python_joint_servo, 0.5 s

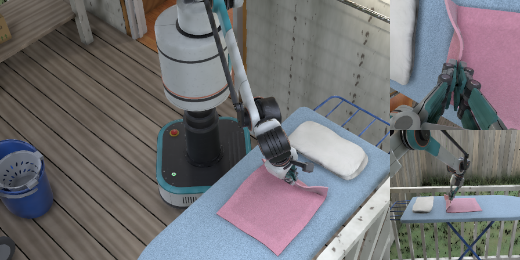R joints 76 60 117 17 101 -32, 280 -720 948, 23 25 -94, -63 -69 -34, 4. Torso joints 150. Camera 83 -1708 2304, -4 66 -75, 100 -1 -7
arm.servo_j([1.331, 1.050, 2.050, 0.296, 1.756, -0.561])
arm.gripper.move(0.004)
torso.move(0.150)

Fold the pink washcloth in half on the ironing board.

arm.servo_j([1.341, 1.035, 1.999, 0.030, 1.588, -0.608])
arm.gripper.move(0.000)
